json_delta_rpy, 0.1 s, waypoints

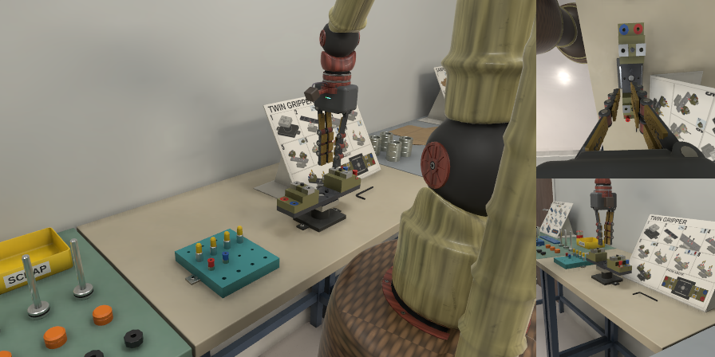R 404 -340 175, 0 -1 -100, 98 -17 1, 22. Camera -35 507 504, 55 -74 -38, -80 -60 1

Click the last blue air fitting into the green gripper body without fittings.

{"arm": {"position": {"x": 8.3, "y": 54.4, "z": -8.5}, "rotation": {"roll": 0.4, "pitch": 0.2, "yaw": -0.2}}}
